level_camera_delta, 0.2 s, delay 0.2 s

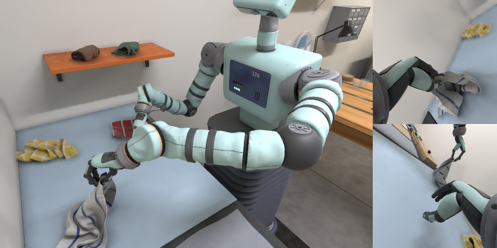R -165 541 714, -5 97 -25, -18 -26 -95, 40, tips 13 13 104, 18 66 105, 3 66 105. L -203 434 403, -28 96 0, 96 28 1, 0, tips 13 -35 103, 18 -47 105, 4 -47 104. Base. Camera 1414, 2 53 85, 100 -3 0

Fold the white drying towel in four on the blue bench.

R500500500500500500499t500500500i500500500m500500500 L508440515501504509500t501493497i500505498m500502499 B500500500
